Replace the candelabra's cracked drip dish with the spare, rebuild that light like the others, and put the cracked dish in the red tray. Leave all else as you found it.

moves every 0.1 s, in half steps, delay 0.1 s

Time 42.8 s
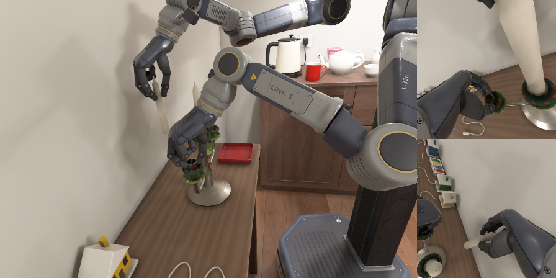C527 R466543406500600500410500456011t515532625i524558625m506558626r490541561l479540555e531517480 L485576376500600501599500513021t514471625i524435625m507436625r490458556l478459551e568556333

L501498504498536500500t500501500i500499500m500499500
L501498504500574500500t500502500i500497500m500498500e523486470
L502498500500588502500t500503500i500496500m500497500
L502498498500590502500i500498500m500497500
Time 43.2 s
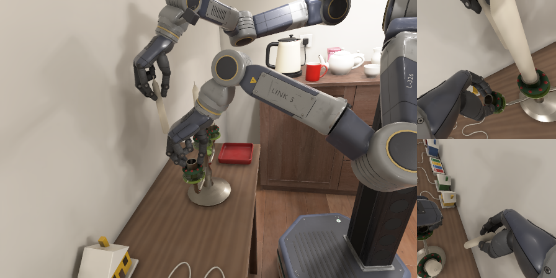C527 R466543406500600500410500456011t515532625i524558625m506558626r490541561l479540555e531517480 L485576376501600500599499486025t514473625i524434625m507434625r490458556l478459551e570555330

L502498500500592500500m500499500
L502498502502592500500t500501500r500502503l501502502
L502498502502592500500t501501500r500502506l501502505
L502498502500592500500t501500499i500499500m500499500r500500505l500500504
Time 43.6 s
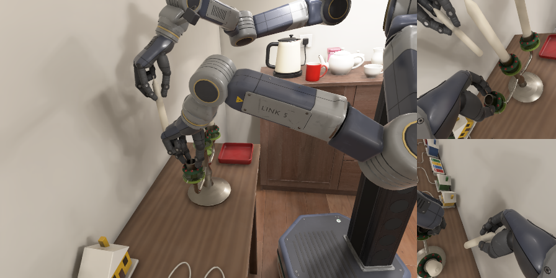C527 R466543406500600500410500456011t515532625i524558625m506558626r490541561l479540555e531517480 L485576376500600500567500426029t514475625i524432625m507432625r490459557l478459552e568549327

L502498502500592502500m500499500r500500503l500500503e436452521
L503498503500592502500t500494500i500504500m500505500r500500505l500500504
L503496503500590500500t500495500
L503498503500584500500t500495500i500505500m500505500
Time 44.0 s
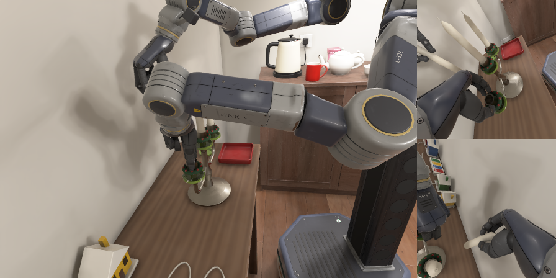C527 R466543406500600500410500456011t515532625i524558625m506558626r490541561l479540555e531517480 L485576376500600500503500400027t515474624i524432625m507432625r490460563l478461557e555540332

L502498502500552500500t500498499i499500500m500501499
L502498502500508500500t500493498i500501499m500502498r500500499
L503500503500454502500t499489497i499503499m500504498r500500497l500500497e531520470
L504500501498412502500t499487497i500505499l501500497
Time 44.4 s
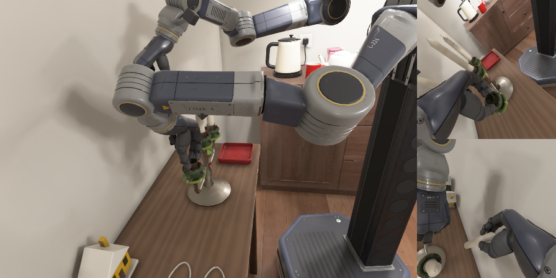C527 R466543406500600500410500456011t515532625i524558625m506558626r490541561l479540555e531517480 L485576376500600501467501406023t516473625i523435625m507436625r490460566l478461559e546534338

L504498501500396500500r500500497
L503498503500392500500t502489497m499505499r500500497l501499498
L503498505500394500500r500500497l501499498e567542475
L503498505500396500500t503489497r500500497l500500498
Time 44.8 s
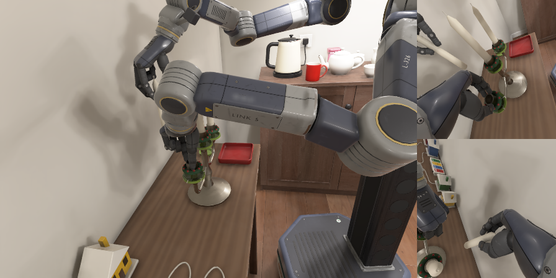C527 R466543406500600500410500456011t515532625i524558625m506558626r490541561l479540555e531517480 L485576376500600500538500408021t513471624i524436625m507435625r490460562l479460556e562545328

L502498502500398500500i499504499r500500497l500500498
L501498504500400500500
L503500505500400502500t503489497r500499497l500499498
L503500505498400502500e476514528
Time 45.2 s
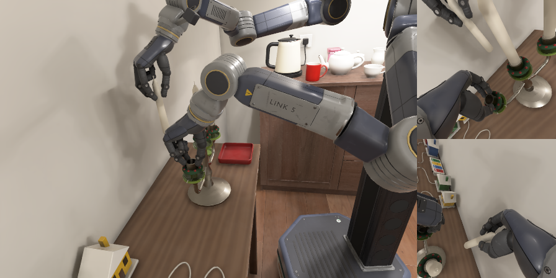C527 R466543406500600500410500456011t515532625i524558625m506558626r490541561l479540555e531517480 L485576376501600500592500461021t514472624i524436625m506436625r491460559l479460553e571552327

L501498504498424500500t502495499i500502499m500502499r500500499
L501498504498462500500t500501500i501500500m500500499r500501502l500501501
L502498502498512500500t500502500i500498500m500498500
L503498503498560498500t500502500i500496500m500497500r500500501
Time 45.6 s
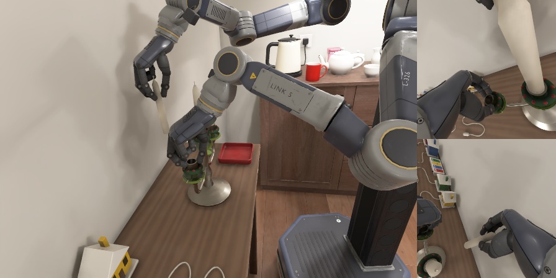C527 R466543406500600500410500456011t515532625i524558625m506558626r490541561l479540555e531517480 L485576376499600501599501514022t513473624i524436625m506435625r491460558l479459552e567554332

L504500499498584498500t501502500e521478470
L502500498500590500500
L500500500500592500500m500498500r500500502l500500502
L500498502500592500500t501500500r500500504l500500503
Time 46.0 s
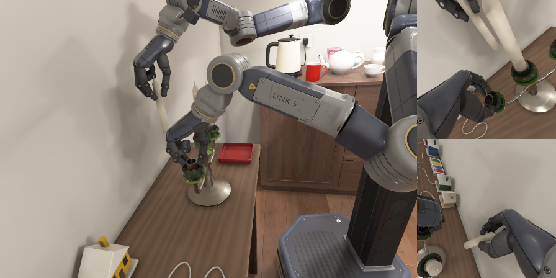C527 R466543406500600500410500456011t515532625i524558625m506558626r490541561l479540555e531517480 L485576376500600500592500460028t514475624i524432625m506433625r491460559l478460553e571551327

L502498502500592500500i500499500r500501503l500500503
L503498503502592500500l500500503
L503498503502592500500r499500502
L504498501500592502500r499499504l501501503e430456530
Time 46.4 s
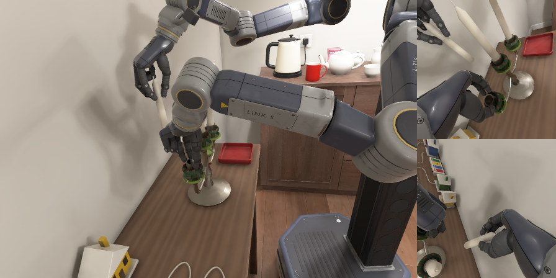C527 R466543406500600500410500456011t515532625i524558625m506558626r490541561l479540555e531517480 L485576376501600500544500410029t515475624i524431625m506431625r491461562l478460557e564545327

L502498502500592502500t500495500i500504500m500505500
L502498502500590500500
L502496502500566500500t500499500i500504500m500505500
Lt500501500i500504500m500504500
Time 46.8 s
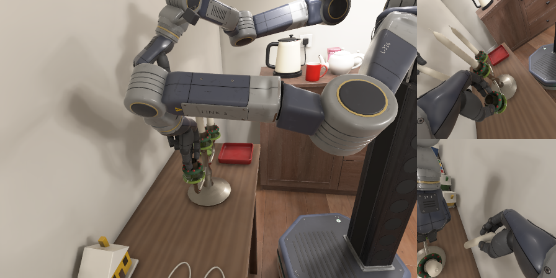C527 R466543406500600500410500456011t515532625i524558625m506558626r490541561l479540555e531517480 L485576376500600500476500403024t515473624i524434625m506435625r490460566l479461559e548535336

L504500501498476502500t500497499i499500500m501500500e516508483
L504500501498426502500t501491498i499501499m500501499r500500498l500500499
L504500499500398500500t501487497i499502499m500503498r500500497l500500497e577550447
L504498501502392500500i499504499m500505498l501500497
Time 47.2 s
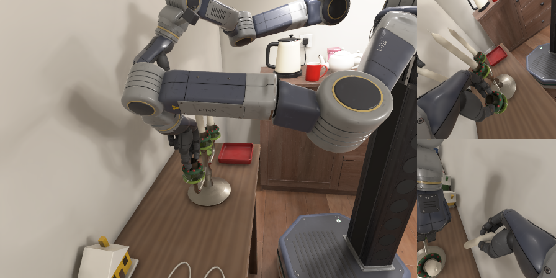C527 R466543406500600500410500456011t515532625i524558625m506558626r490541561l479540555e531517480 L485576376500600499490499401022t514473624i524435625m506436625r490460566l479461559e552537333

L503498503500392500500t503490498i499505499r500500497l501499497
L505498505500394500500r500500497
L505498505500396502500l500500498e545546501
L503500505500396502500r500500497l500500498
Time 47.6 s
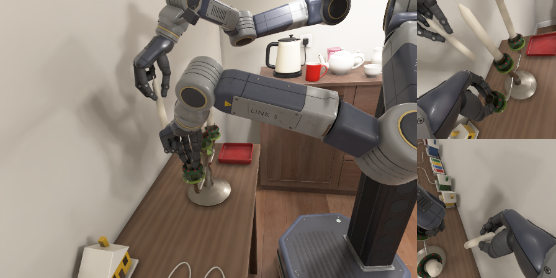C527 R466543406500600500410500456011t515532625i524558625m506558626r490541561l479540555e531517480 L485576376501600500565499424021t513471624i523435625m506436625r490460562l479460556e568547326

L503498505500396500500
L503498505500398500500t504490498r500499497l500499498
L503498507500412502500
L501498506500452502500
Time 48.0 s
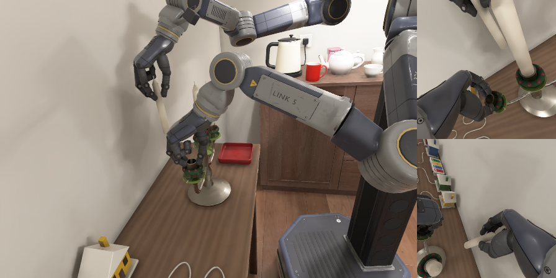C527 R466543406500600500410500456011t515532625i524558625m506558626r490541561l479540555e531517480 L485576376501600500600499492021t514471624i523435625m506436625r490460559l479460553e570554330

Lr500499498l500499498
L503498505
hold
L501498504498500500500t503494499i500503499m500503499
